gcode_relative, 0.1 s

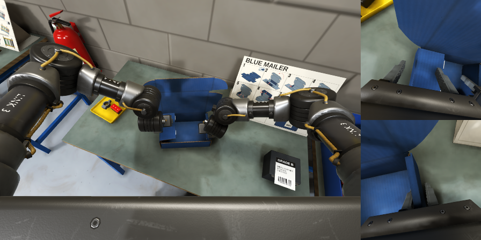R 514 -137 25, 45 -2 -89, 5 -100 5, 23. L 504 86 105, 51 -5 -86, 4 -100 9, 78. Base. Head 0 58. Camera 114 0 745, 53 0 -85, 0 -100 0

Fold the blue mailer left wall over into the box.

T2 G91 G1 X-0.2 Y-1.0 Z-11.5 A0.9 B0.0 C0.2 S64.2
